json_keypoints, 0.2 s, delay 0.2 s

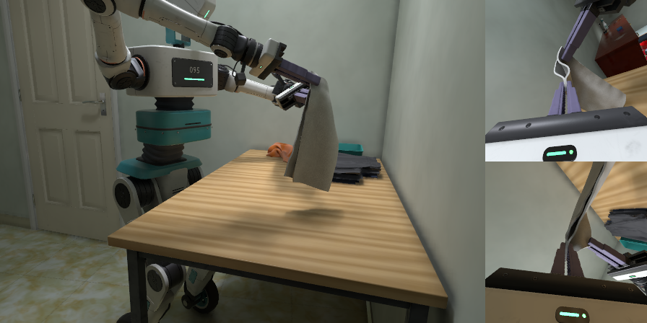R 619 -24 1144, 65 68 -35, -76 56 -32, 6. L 596 53 1094, 80 -60 -9, -55 -65 -53, 6. Base. Camera 997 -857 1120, -58 79 -22, 80 59 2
{"right": {"points": [541.2, -105.3, 1186.0, 628.9, -31.5, 1148.0, 609.0, -16.8, 1139.6]}, "left": {"points": [500.3, 125.3, 1105.3, 588.6, 45.1, 1087.5, 602.8, 61.9, 1101.3]}, "base": [0.0, 0.0, 0.000]}

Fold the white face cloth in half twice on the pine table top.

{"right": {"points": [521.3, -117.2, 1180.6, 604.3, -36.1, 1147.3, 583.6, -23.8, 1136.1]}, "left": {"points": [485.8, 133.1, 1117.3, 567.1, 47.7, 1091.8, 582.0, 61.0, 1107.1]}}
